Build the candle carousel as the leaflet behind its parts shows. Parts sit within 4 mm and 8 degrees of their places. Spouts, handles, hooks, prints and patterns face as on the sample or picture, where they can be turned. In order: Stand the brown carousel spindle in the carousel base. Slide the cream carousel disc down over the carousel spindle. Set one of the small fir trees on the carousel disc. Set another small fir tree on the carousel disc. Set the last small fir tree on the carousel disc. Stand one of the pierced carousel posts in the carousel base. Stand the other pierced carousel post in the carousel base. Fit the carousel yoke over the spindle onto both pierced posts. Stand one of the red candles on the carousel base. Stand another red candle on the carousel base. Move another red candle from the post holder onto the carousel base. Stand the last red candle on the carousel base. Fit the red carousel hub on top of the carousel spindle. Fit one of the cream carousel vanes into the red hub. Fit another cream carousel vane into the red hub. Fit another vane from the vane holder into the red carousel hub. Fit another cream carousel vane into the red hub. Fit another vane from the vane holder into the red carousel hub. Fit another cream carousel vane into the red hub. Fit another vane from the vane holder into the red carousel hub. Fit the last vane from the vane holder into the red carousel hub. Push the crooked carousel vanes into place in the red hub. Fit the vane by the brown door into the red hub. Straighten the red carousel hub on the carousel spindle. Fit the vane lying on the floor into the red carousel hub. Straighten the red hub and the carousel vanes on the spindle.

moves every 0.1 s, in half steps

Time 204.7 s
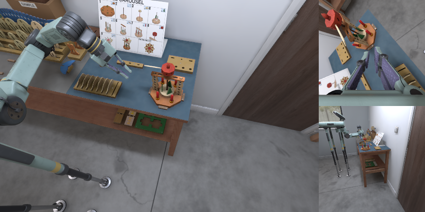C559 R468629370558581491430543443014e364625412

R468522512492534513500
R470524512492534515500
R469524514492536515500
R469524514493536517500
R469522514495534516500
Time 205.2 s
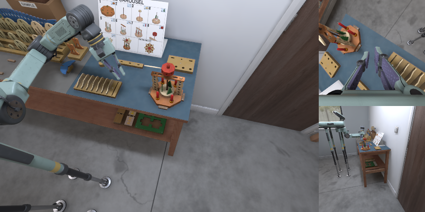C559 R459635374540586469411530466014e362632411

R470522512495534516500
R470522512497534516500e503488501
R469522514497534518500e490458503
R467522515499534517500
R468520517499534517500e489436499
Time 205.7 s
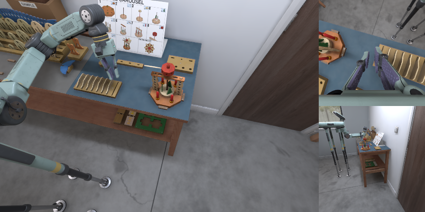C559 R451641377515589457401515496014e362628412

R469522514501534516500e489424497
R468522517503532516500e494432496
R467532515502530514500e501456496
R470538518502524512500e494466496
R480534511501512508500e491478497
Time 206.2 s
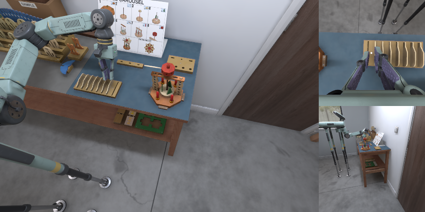C559 R443648381491590457403502523014e360614411

R491528505501504504500e493488498
R496518501e496496499
R500510500
hold
hold
